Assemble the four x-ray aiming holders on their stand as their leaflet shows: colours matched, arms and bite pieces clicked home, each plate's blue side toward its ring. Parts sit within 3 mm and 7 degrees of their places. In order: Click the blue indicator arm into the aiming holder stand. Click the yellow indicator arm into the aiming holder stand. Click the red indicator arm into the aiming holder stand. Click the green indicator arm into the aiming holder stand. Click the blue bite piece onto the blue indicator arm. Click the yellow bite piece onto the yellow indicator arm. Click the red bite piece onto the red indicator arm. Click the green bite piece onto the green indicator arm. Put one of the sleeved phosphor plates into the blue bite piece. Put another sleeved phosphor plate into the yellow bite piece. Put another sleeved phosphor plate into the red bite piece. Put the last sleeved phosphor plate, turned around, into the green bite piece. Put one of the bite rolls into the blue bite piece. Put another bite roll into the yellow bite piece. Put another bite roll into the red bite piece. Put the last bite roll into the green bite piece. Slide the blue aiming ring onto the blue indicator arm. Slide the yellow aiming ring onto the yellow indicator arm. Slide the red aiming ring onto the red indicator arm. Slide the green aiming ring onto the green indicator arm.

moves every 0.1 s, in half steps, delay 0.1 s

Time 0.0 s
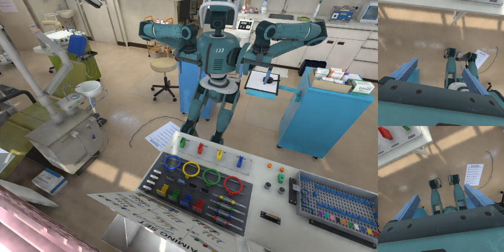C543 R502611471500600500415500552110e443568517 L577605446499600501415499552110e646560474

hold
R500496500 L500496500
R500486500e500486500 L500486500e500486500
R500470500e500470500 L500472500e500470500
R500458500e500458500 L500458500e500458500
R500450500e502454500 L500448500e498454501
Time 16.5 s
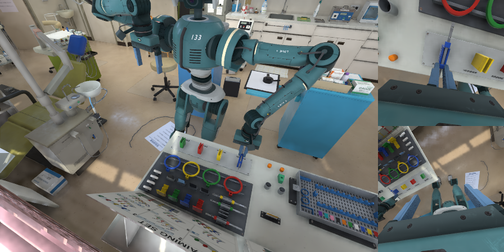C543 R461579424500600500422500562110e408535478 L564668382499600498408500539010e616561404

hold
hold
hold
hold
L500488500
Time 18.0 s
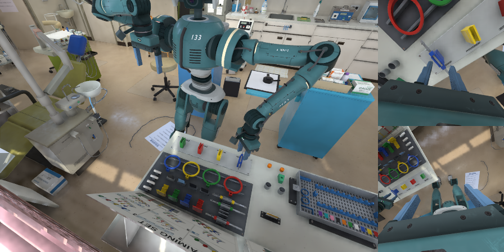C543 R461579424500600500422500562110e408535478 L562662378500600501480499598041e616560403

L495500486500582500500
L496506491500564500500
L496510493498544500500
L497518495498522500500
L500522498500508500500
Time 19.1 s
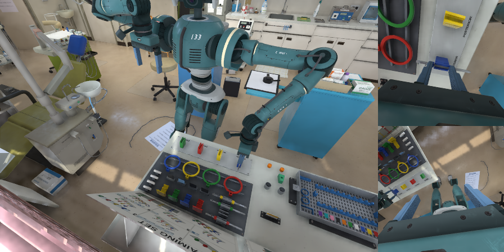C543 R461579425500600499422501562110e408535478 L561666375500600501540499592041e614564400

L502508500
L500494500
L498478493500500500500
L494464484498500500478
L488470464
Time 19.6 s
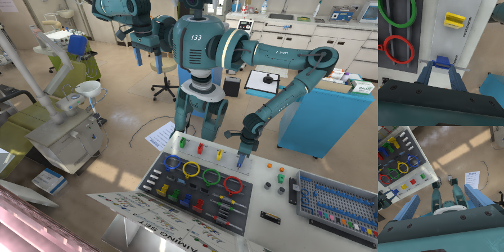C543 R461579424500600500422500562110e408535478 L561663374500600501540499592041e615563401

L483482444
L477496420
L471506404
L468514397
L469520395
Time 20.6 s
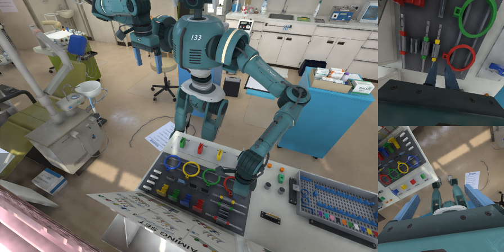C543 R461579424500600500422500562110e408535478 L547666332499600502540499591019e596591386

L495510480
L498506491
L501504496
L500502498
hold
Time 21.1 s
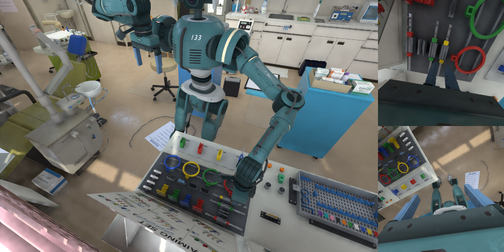C543 R461579424500600500422500562110e408535478 L546668328500600501540499592019e592594384

hold
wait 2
L500508500
L500518500
L500526500
L500528500
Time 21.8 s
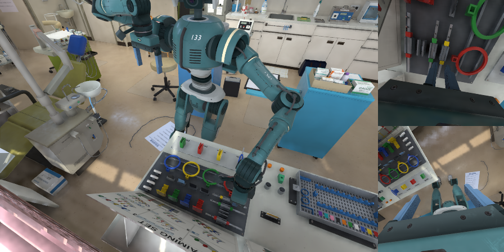C543 R461579424500600500422500562110e408535478 L546671328500600501540499591019e591595384

L500524500
L500518500
L500510500
hold
hold
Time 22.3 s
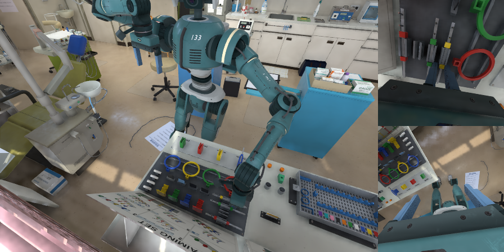C543 R461579424500600500422500562110e408535478 L546676328500600501540499592019e590597384

L500500502500498500481
hold
L500500500
hold
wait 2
L500486500
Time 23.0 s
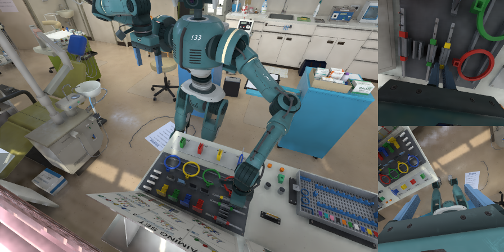C543 R461579424500600500422500562110e408535478 L546676328500600501539499592010e590597384

L499470504500496500500
L498456516500486500500
L498452531498474501500
L497456553498462501500
L493464575499450504500
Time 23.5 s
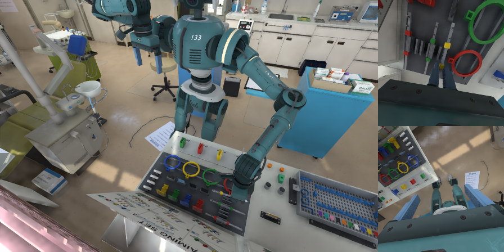C543 R461579424500600500422500562110e408535478 L546668331500600500530500595010e595593386

L491472593499436504500
L490480605497424505500
L490488613497416505500
L491494617498412508500
L489500617500414508500
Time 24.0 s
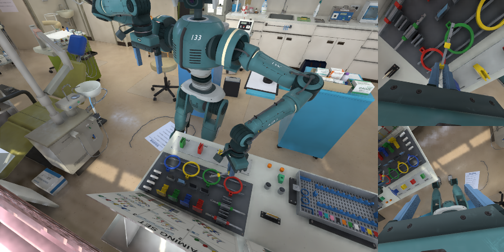C543 R461579424500600500422500562110e408535478 L544660356498600495469504595010e607580393

L490504615500418508500
L490508605500428508500
L492510589500442508500
L493514568500458506500
L496516547499472504500
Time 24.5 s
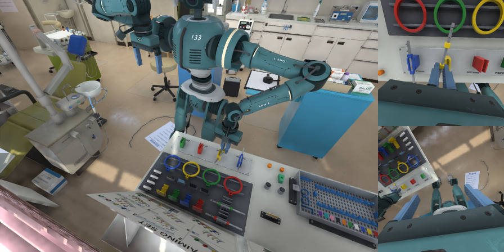C543 R461579425500600500422500562110e408535478 L542661385496600492416501554010e611573396

L497514530500484502500
L498510518502490500500
L499506510
L501504504500498500500
hold
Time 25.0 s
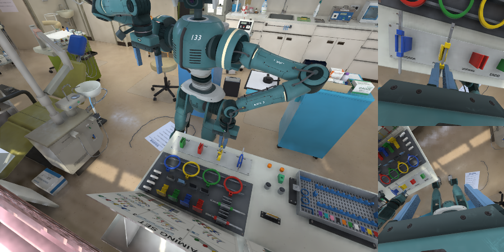C543 R461579424500600500422500562110e408535478 L542664393496600491408500540010e611576396

hold
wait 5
L500502498
L500506498500498500500
L500510498
L498508500
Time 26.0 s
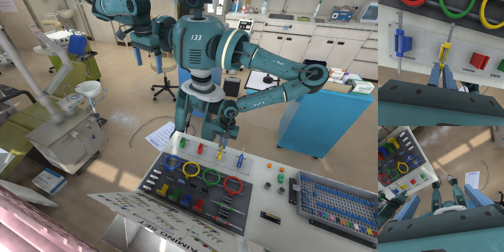C543 R461579424500600500422500562110e408535478 L542665392496600491408500539010e611576396

L497504497
L497502495
L499504496505500497500
L500506498511500497500
L500506500512500495500
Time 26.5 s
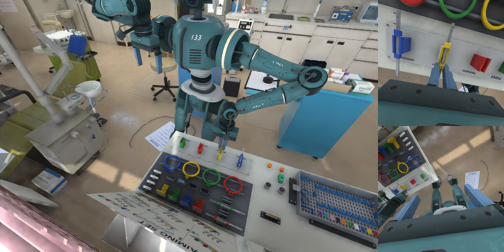C543 R461579425500600500422500562110e408535478 L541667392497600493408500539010e610578396

L500506500512500495512
hold
L500502500
hold
hold
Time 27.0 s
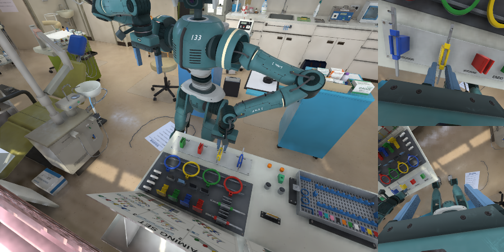C543 R461579424500600500422500562110e408535478 L541668392500600501408500539022e609581395

hold
L500486500
L500474500500502500500
L499474496500514500500
L497482495500532500519
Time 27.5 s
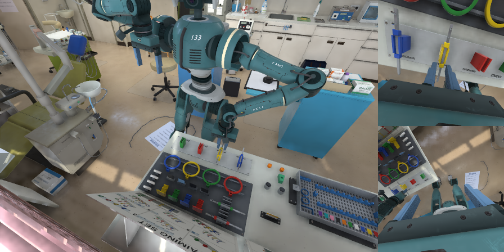C543 R461579424500600500422500562110e408535478 L541665392500600500408500540022e610579395

L496488493500554500500
L497492489500572500500
L495496486500584500500
L495500486500592500500
L493500486500594500500
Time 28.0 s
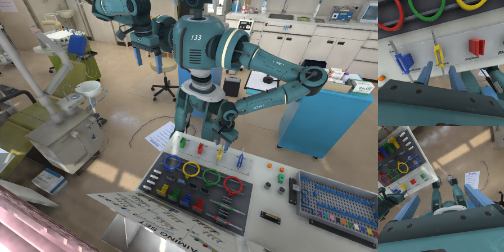C543 R461579424500600500422500562110e408535478 L540662390500600501441499581041e610578395

L495500486500594500500
L495500488500590500500
L495502488498580500500
L496506491498562500500
L498510493500544500500
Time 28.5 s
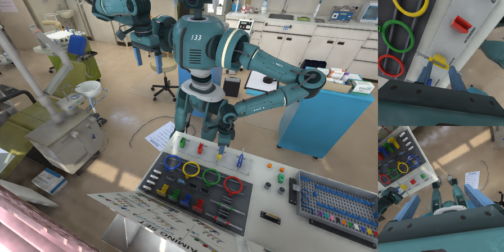C543 R461579424500600500422500562110e408535478 L539662386500600501520499598041e609580394

L499518498500524500500
L500522500
L500522500
L500522500
L500524500
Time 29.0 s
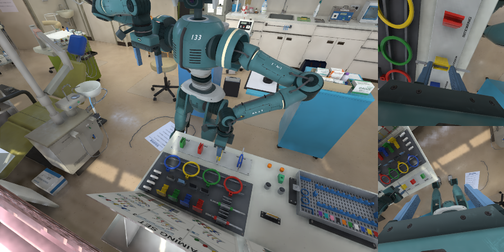C543 R461579425500600499422500562110e408535478 L538665385500600501540499592041e608582394

hold
hold
L500510500
L500494498500500500500
L500480494
L500466484500500502478
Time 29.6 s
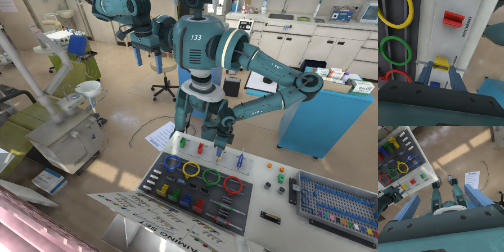C543 R461579424500600500422500562110e408536478 L539665385500600501540499592041e608583394

L500470461
L502480435
L500492411e483510485
L500500393
L500504385
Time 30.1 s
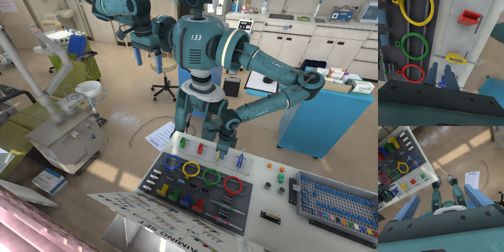C543 R461579424500600499422500562110e408535478 L538659372500600502540499592019e607581393

L502508385
L502512385
L500514385
L500516385
L502518385
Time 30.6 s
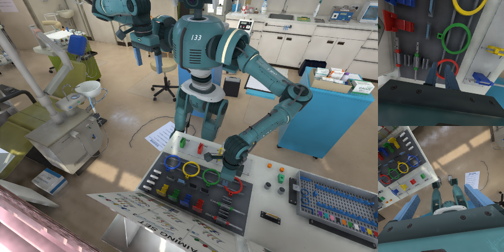C543 R461579424500600499422500562110e408535478 L538662341499600502540499591019e596591386

L503518391
L503518400
L502518420
L502518445
L503514466
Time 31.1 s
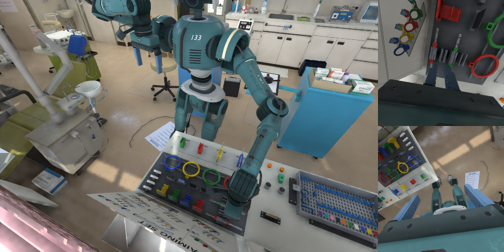C543 R461579424500600499422500562110e408535478 L538666314499600502541499591019e574598378

L501510480
L501506488
hold
L500502498
hold
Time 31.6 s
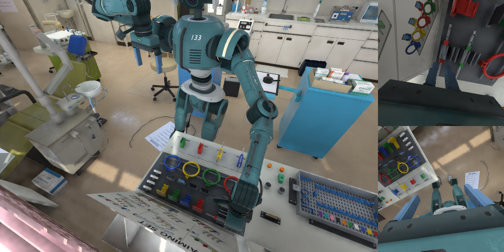C543 R461579424500600500422500562110e408535478 L538668308499600501540499591019e567598376

hold
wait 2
L500508500500498500500
L498518500
L498524501
L500526500
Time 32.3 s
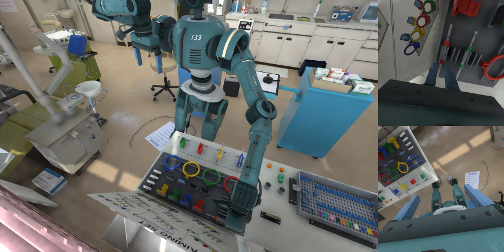C543 R461579425500600500422500562110e408535478 L538670308499600501540500592019e566599376

L500524500
L500518500
L500510500
hold
hold
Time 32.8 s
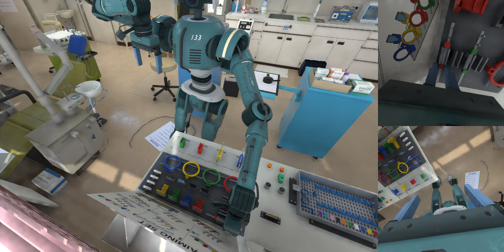C543 R461579424500600500422500562110e408535478 L538675308499600501540500592019e563601376

L500500500500500500481
hold
hold
hold
hold
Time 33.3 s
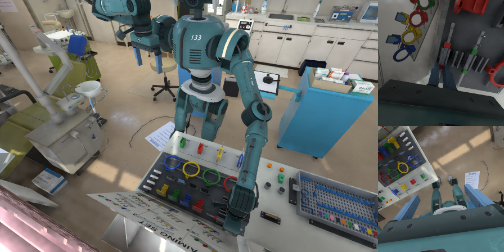C543 R461579424500600500422500562110e408535478 L537676308499600501540500592010e563601376

hold
L500486500
L500472502500498500500
L498454510500492500500
L495442521500484500500
L492442541500476502500e571478512
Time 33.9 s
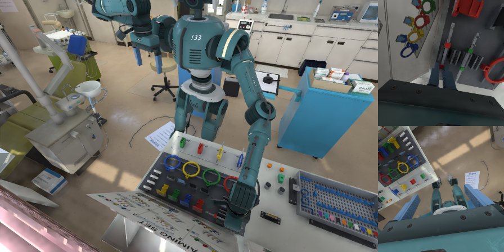C543 R461579424500600500422500562110e408535478 L537670309499600501537500593010e567599376

L487448559500470502500
L481458582500462502500
L477468597500454502500
L477480608500450502500
L476488610499448504500
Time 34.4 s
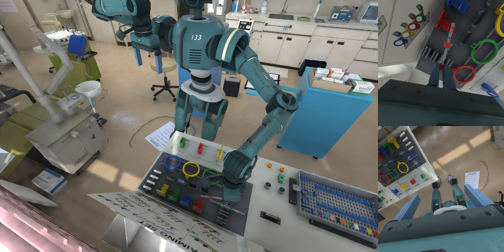C543 R461579424500600500422500562110e408535478 L534657327499600498507502600010e587594381

L474494609499444504500
L474498609499442504500
L474502609500442506500
L474506609500442506500
L474510611500444506500
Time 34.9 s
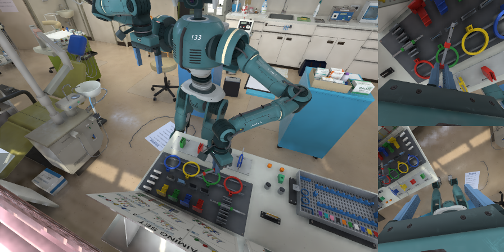C543 R461579424500600500422500562110e408535478 L528655356498600495458504591010e598590387

L476512612499446506500
L476516610499448506500
L475520607501450504500
L477522597501456504500e480538499
L480522586501466504500
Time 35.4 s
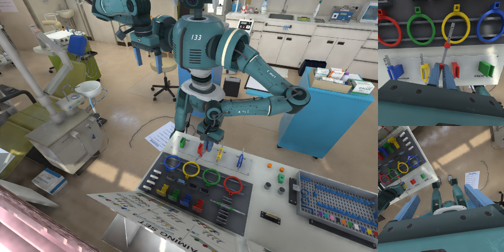C543 R461579425500600500422500562110e408535478 L522659386497600492420502560010e599595389

L484520562499476504500
L491518545500484502500
L495514528501490502500
L496508516502494500500
L498506510500496500500
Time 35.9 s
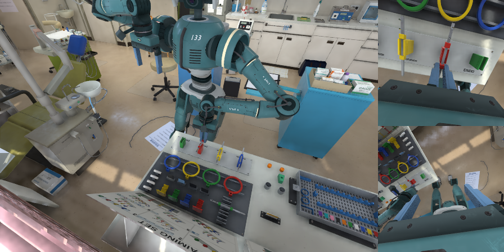C543 R461579424500600500422500562110e408535478 L519664401496600491409500541010e595603390

hold
L500500502
hold
hold
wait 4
L500504498
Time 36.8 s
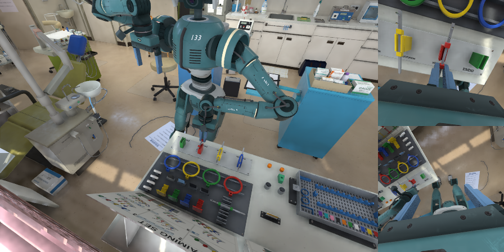C543 R461579424500600500422500562110e408535478 L519664402496600491408500540010e594605390

L500508498500498500500
L500510498
L500508500
L499504498
L499502496
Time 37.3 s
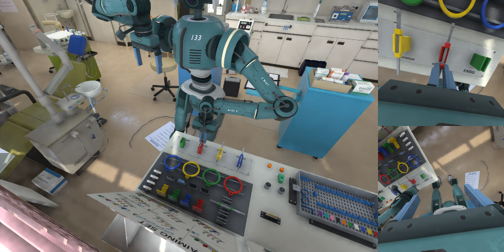C543 R461579424500600500422500562110e408535478 L519666402496600491408500539010e594605391

L499504498505500497500
L500506498511500497500
L498506500514500495500
L500506500512500495512
hold
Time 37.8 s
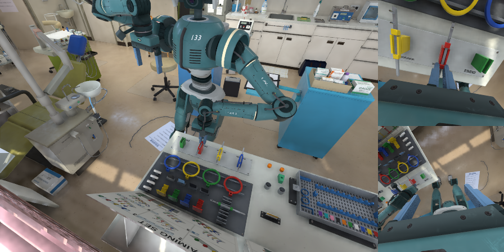C543 R461579424500600500422500562110e408535478 L519667402500600499408500539010e593606390

L500502500
L500500500500500500500
hold
hold
hold
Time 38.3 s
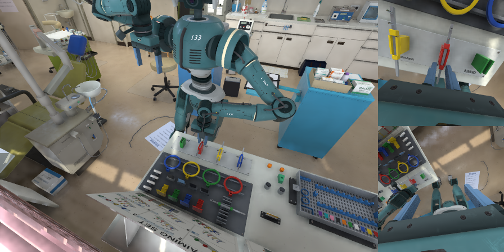C543 R461579424500600500422500562110e408535478 L518668402500600500408500539022e592606390

L500488500
L500476500500502500500
L499474498500514500500
L497480495500532500519
L496488493500554500500
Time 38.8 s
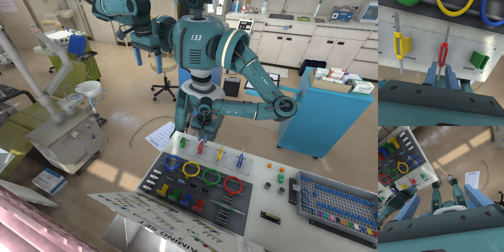C543 R461579424500600500422500562110e408535478 L518664401500600500411500546022e592605389

L497492489500574500500
L495496486500586500500
L495498486500590500500
L495500488500594500500
L495500488500594500500
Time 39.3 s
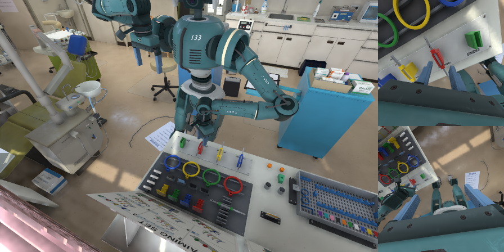C543 R461579424500600500422500562110e408535478 L517662398500600501464499593041e591602387

L495500486500588500500
L495502486500582500500
L496506491500564500500
L497512495500544500500
L499518496500522500500
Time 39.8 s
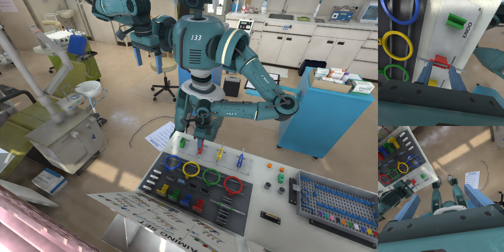C543 R461579424500600500422500562110e408535478 L516663396500600501534499594041e590600385

L500522498
L500522500
L500522502500500500500
L500524502
hold
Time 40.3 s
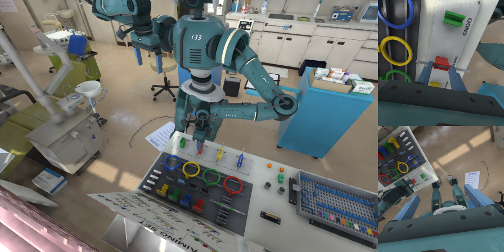C543 R461579425500600499422500562110e408535478 L516665395500600501540499592040e590601386

L500524502500500500500
hold
L500522502
L500510502
L500494500e501490496
L502480492
L507468481500500502478
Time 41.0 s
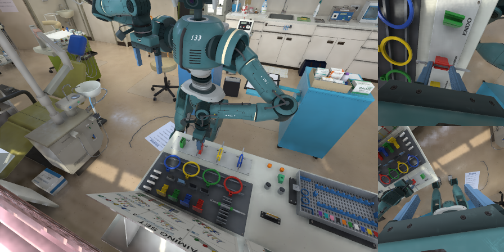C543 R461579424500600500422500563110e408536478 L516664395501600501540499592041e590600385

L516470461
L524480438
L534492414
L542500399
L543504393
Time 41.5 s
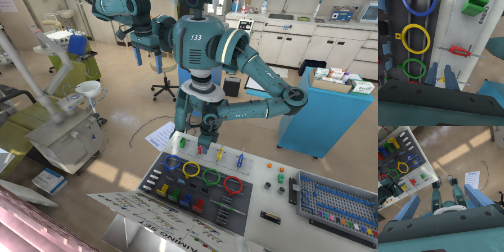C543 R461579424500600500422500562110e408535478 L522659379500600501540499592019e595593386

L544508390
L544512391
L544514391
L544514391
L542516391
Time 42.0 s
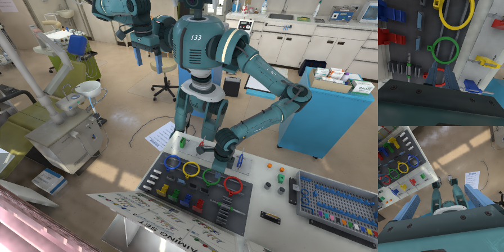C543 R461579424500600499422500562110e408535478 L533662350499600502540499592019e597590386

L538518398
L536520406
L529518427
L521518448
L513512466
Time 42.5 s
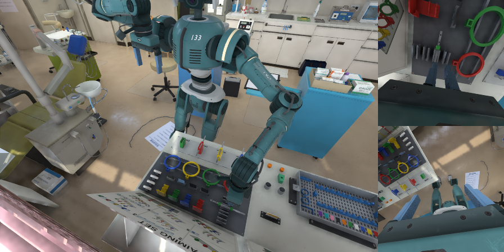C543 R461579424500600500422500562110e408535478 L542667326499600502540499592019e589594382

L507508479
L502504490
L501502494
hold
hold
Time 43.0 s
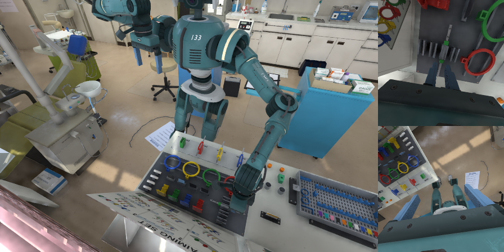C543 R461579424500600500422500562110e408535478 L543668321499600501540499592019e585596381

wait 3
L500510500
L500518502
L500526502
L500528500
L500526500
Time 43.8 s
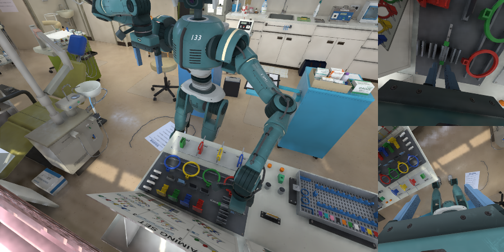C543 R461579424500600500422500562110e408535478 L543672322499600501540499592019e584597381

L500518500
L500510500
hold
hold
L500500500500500500481
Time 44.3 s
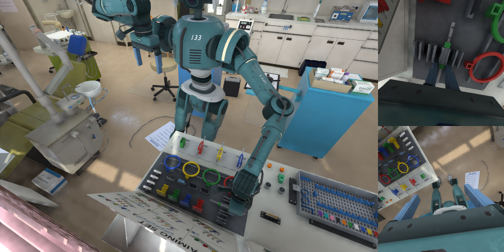C543 R461579424500600500422500562110e408535478 L543676321499600501540499592019e583599381

hold
hold
hold
hold
hold
L500486502
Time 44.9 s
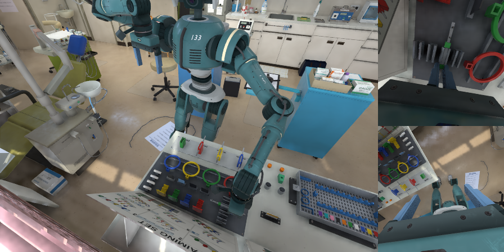C543 R461579424500600500422500562110e408535478 L543676321499600501540499592010e583599381

L499472504500498500500e513480499
L492462515500492500500
L484458531500486500500
L472458553500478500500
L462462569498470501500
